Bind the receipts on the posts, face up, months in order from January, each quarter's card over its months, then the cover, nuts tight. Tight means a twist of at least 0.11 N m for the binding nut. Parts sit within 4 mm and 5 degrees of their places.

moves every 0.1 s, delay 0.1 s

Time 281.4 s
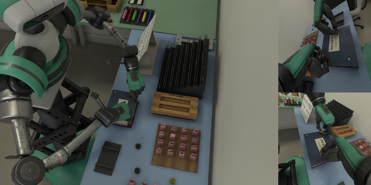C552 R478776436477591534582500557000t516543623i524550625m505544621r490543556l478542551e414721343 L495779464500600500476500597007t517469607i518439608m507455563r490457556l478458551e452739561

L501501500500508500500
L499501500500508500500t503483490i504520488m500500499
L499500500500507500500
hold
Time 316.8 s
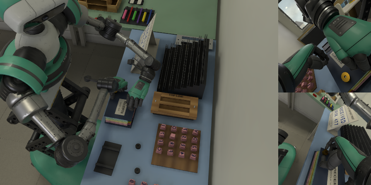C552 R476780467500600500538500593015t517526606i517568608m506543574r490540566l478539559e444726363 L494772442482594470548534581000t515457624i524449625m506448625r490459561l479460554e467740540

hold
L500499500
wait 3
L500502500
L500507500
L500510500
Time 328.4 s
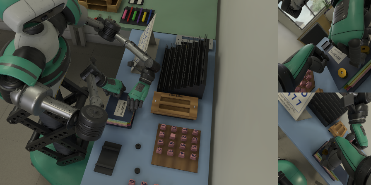C552 R475779464499600501600501492006t516531606i519561606m506543567r490540560l479539554e464710385 L494776442483594470548535581000t515455617i524450626m504457621r490458560l479460554e466741539

R501501501498552500500t500499500i500501500m500500502
R501501501498529500500t500498500i500501500
R502501500499499500500t501497500i500502499
R503501499500468500500t501497501i500502500
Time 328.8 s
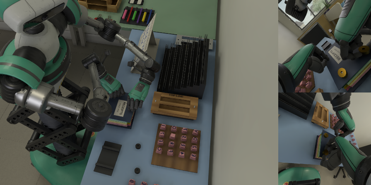C552 R475779465500600500588500452009t515529606i518563606m506543569r491540561l479539555e465716395 L494776442483594470548535581000t515455617i524450626m504456622r490458560l479460554e466741539

R503501499500448500500t501497500i500502500
R502501499501440500500
R501502499501439500500
R501502499501438500500t499499500
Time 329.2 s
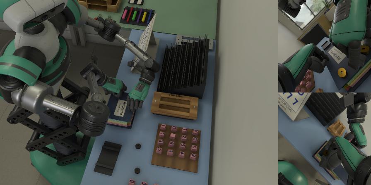C552 R476779465499600499596501528013t517526606i518564606m506543569r491540561l479539555e464701379 L494776442483594470548535581000t515455617i524450626m504456622r490458560l479460554e466741540

R501502500502439500500t500499501i499498502m500500506r500500505l500500504
R500502500502441501500
R501502500502450501500i499500502
R501502499501471500500t500504500i500500501m500501500r499500500
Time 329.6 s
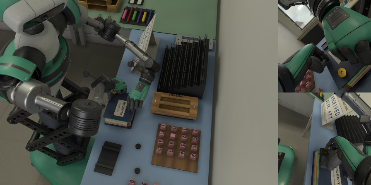C552 R477779465500600499546501589012t517525606i518562606m506543574r491540566l479539559e462682375 L494776442483594470548535581000t515455617i524450626m504457622r490458560l479460554e466741540

R501502499501490500500t501507498i501497499m500500497r500500497l500501498
Rt501509497i501494498r500500497l501500497 Lm498491506
R500502499500500501500m500500497r500500497l501501497
Rt500507498i500494499m500500497r500500497l501501498
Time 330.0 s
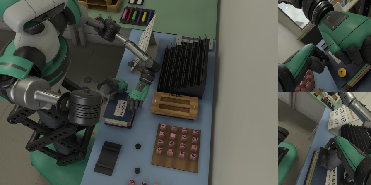C552 R477779465500600500537500593007t518530605i518561606m507543571r490540563l479539556e462679377 L494776442483594470548535581000t515455617i524450626m504457622r490458560l479460554e466741540

Ri501494499m500500497r500500497l500500498
Rm500500497r500500497l500500498
Rm500500497r500500497l500500498
R501503500i501493498m500500497l500501498
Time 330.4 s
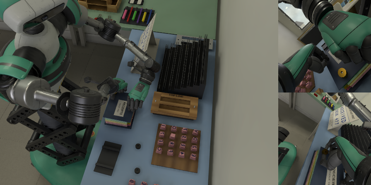C552 R477779465500600500537500593006t518531606i518561607m507544567r490540559l479540554e462678377 L494776442483594470548535581000t515455617i524450626m504457622r490458560l479460554e466741539

hold
Rm500500497r500501498l500501498
hold
hold
Rm500502499r499502499l500501499
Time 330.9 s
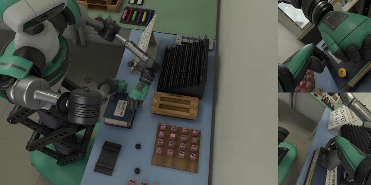C552 R477779465500600500537500593007t518531606i518561607m507545563r490542556l478542551e462678377 L494776442483594470548535581000t515455617i524450626m504457622r490458560l479460554e466741540

hold
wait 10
R501503501499522501500e497531485
R502503501499544501500e495555480
R502502500499558500500
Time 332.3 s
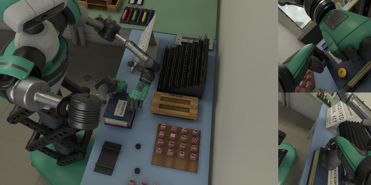C552 R477779465499600500561501579007t516531606i518561606m507545562r490542556l478542550e461688372 L494776442483594470548535581000t515455617i524450626m504457622r490458560l479460554e466741539

R502502500499561500500e506551517
R502502501499563500500i501495498r500501500
R502502501499563500500t502504498
R503502501499563500500t501502499i500498499
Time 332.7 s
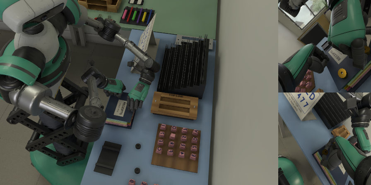C552 R476779464499600501600501505007t516531606i519561606m507545562r490543556l478542550e464707382 L494776442483594470548535581000t515456617i524450626m504457622r490458560l479460554e466741539

R503502501498562500500t501500500i499500500r500499500e505535551
R503501502498544500500t501499500i500501500
R503501501498519500500t502498500i500502500
R504502500499486500500t502497500i500502500
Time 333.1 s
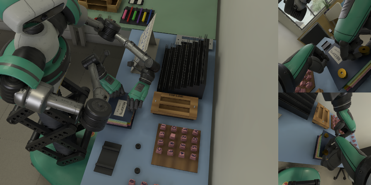C552 R476779465500600500586500449009t514529606i518562607m507545563r490542556l478542550e465717395 L494776442483594470548535581000t515456617i524450626m504456622r490458560l479460554e466741539

R504502499500459500500t502496500i500503500
R504502499501443500500
R503502499501439500500i499503500
R502502499501438500500
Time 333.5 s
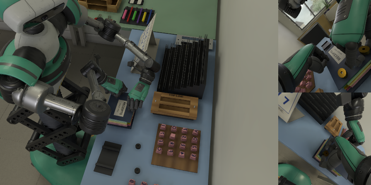C552 R477779465499600500599501515015t518525606i518565606m507545563r490542556l478542550e465703382 L494776442483594470548535581000t515456617i524450626m504456622r490458560l479460554e466741540

R502502499501438500500t499499501i499501502m500498509r500498507l501498506
R502503499501440500500t499500500i500497502m500498512r500498510l501497509
R501503500502442501500
R501503499502458501500i500497501
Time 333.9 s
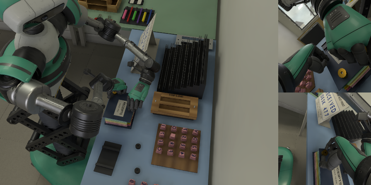C552 R477779466500600499553501585013t518525606i518563606m507543573r490540565l479539558e462684375 L494776442483594470548535581000t515456617i524450626m504457622r490458560l479460554e466741540

R502502499501480500500t500503500i500500501
R500503499500508501500t500506499i500498500m500500497r500501498l500501498e499511494
R499503499500533501500t500509498i501495499r500500497l501500497
R499502499500550501500i501495499m500500497r500500497l501500497e496557484
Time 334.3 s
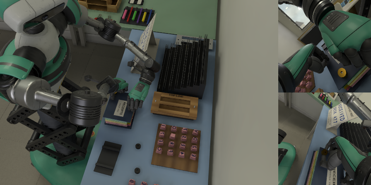C552 R477779465500600500555501583008t516529605i518560605m507543572r490541564l479539557e461686374 L494776442483594470548535581000t515456617i524450626m504456622r490458560l479460554e466741539

R500501499500558500500t502508498i500495499m500500497r500500497l501500498 L499508500
R500501501499561500500i500495499m500500497r500500497l500500498
R500501502499562500500m500500497r500500497l500500498
R500501503499563500500t502504498i500498499m500500499r500500499l500500499
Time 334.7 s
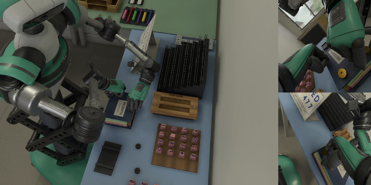C552 R476779464499600501599501516005t514531606i518559606m507543568r490540561l479539555e463705379 L494776442483594470548535581000t515456617i524450625m504457622r490458560l479460554e466741540

R501502503499563500500t501500499i500500499m500500501r500500501l500500501e507538553
R501501504498554500500t502498500i500501500m500500502
R502501503498531500500t502497500i500501500
R503501502499503500500t503497500i500502500r500500501
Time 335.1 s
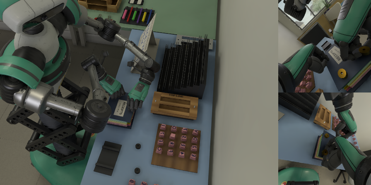C552 R475779464500600500586500449008t512530606i518561606m507543569r490540562l479539555e464717395 L494776442483594470548535581000t515456617i524450626m504456622r490458560l479460554e466741539

R504501501500471500500t503497500i500502500
R504501501500450500500t503497500i500502500
R503501500500441499500
R502502500501439500500t501499500 L500507500
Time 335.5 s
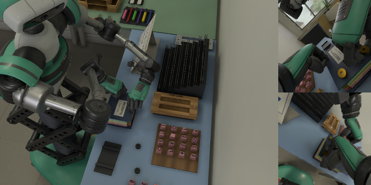C552 R477779465500600499600500504012t516526605i518563605m507543570r490540562l479539556e465705384 L494776442483594470548535581000t515456617i524450626m504456622r490458560l479460554e466741540

R502502499501438500500
R502502499501439500500t501499501i499499502m499500505r500500504l500500504 L500508500
R501502500501441501500t501501501i499501502m499500504
R501503500502448501500t501505500i500498501m500501500r500501500l500500501
